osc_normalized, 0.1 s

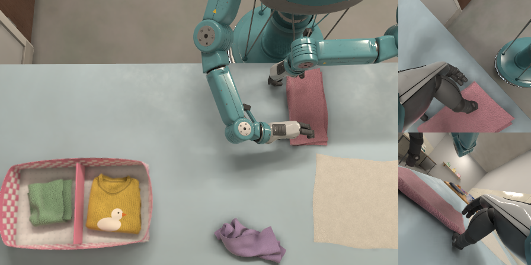R 570 -75 809, 1 53 -85, -1 85 53, 55, tips 15 12 121, 21 82 125, 4 83 125. L 383 -85 812, -1 52 -86, 0 86 52, 57, tips 15 -11 124, 21 -82 126, 4 -84 126. Base. Camera 858 -382 2042, -23 0 -97, 1 100 0

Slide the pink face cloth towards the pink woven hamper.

[-0.001, -0.003, 0.008, 0.000, 0.000, 0.000, -0.42, 0.000, 0.000, 0.000, 0.000, 0.000, 0.000, 0.000, 0.000, 0.000, -0.001, -0.005, 0.008, 0.000, 0.000, 0.000, -0.46, 0.000, 0.000, 0.000, 0.000, 0.000, 0.000, 0.000, 0.000, 0.000, 0.000, 0.000, 0.000]
